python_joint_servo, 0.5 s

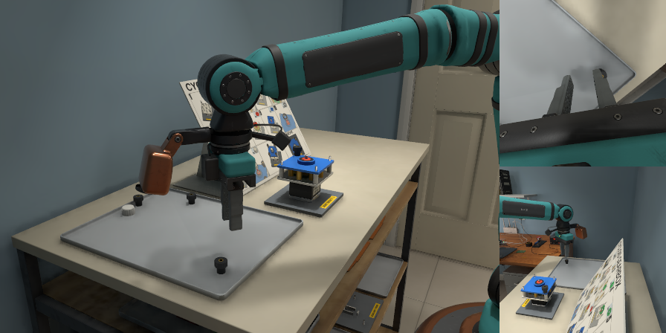R joints -58 12 87 0 80 -3, 449 609 85, 0 -1 -100, -87 49 -1, 31. Base. Camera -6 1088 399, 62 -72 -32, -76 -65 0
arm.servo_j([-1.006, 0.217, 1.525, -0.008, 1.402, -0.052])
arm.gripper.move(0.031)
base.move(0.000, 0.000, 0.000)

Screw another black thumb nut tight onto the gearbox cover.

arm.servo_j([-1.047, 0.268, 1.519, -0.002, 1.347, -0.167])
